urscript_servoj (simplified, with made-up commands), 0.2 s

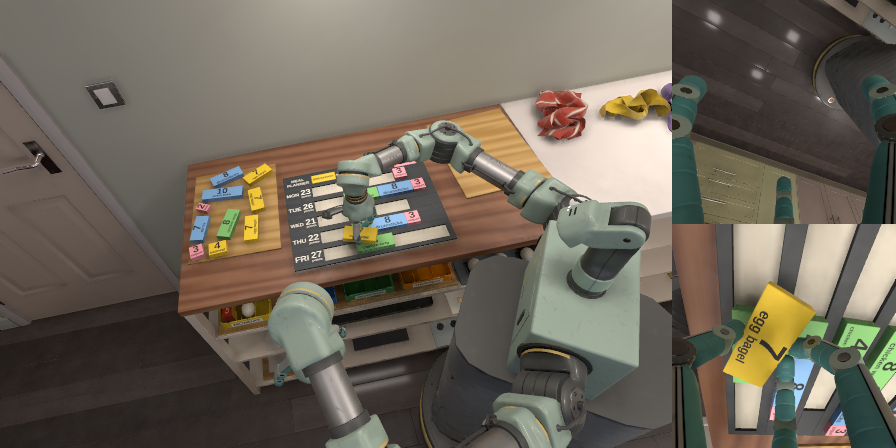R joints 97 26 -86 84 -132 126 -89, 555 -145 69, 1 -8 -100, 23 -97 8, 31, tips 0 -48 147, 10 7 146, -9 7 146. L joints 139 51 -107 91 -117 145 -106, 424 336 289, 0 0 -100, 0 -100 0, 142, tips 0 82 147, 71 -41 147, -71 -41 147. Torso joints 263. Base. Camera 237 520 1041, 32 -53 -79, -91 -40 -10
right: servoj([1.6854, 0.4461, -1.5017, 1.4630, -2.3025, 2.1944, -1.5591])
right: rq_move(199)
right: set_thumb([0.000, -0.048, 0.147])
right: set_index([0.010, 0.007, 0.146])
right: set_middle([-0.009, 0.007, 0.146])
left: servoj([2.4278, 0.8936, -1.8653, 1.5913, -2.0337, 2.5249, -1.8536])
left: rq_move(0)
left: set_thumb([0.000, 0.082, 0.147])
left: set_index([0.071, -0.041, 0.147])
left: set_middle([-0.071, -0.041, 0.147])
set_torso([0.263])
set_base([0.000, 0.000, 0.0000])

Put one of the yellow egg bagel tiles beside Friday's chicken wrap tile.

right: servoj([1.6934, 0.3085, -1.5454, 1.2544, -2.2707, 2.1004, -1.8306])
right: rq_move(225)
right: set_thumb([0.000, -0.033, 0.145])
right: set_index([0.005, -0.002, 0.142])
right: set_middle([-0.004, 0.001, 0.143])
left: servoj([2.4271, 0.8948, -1.8641, 1.5930, -2.0331, 2.5246, -1.8521])
set_base([0.000, 0.000, -0.0001])
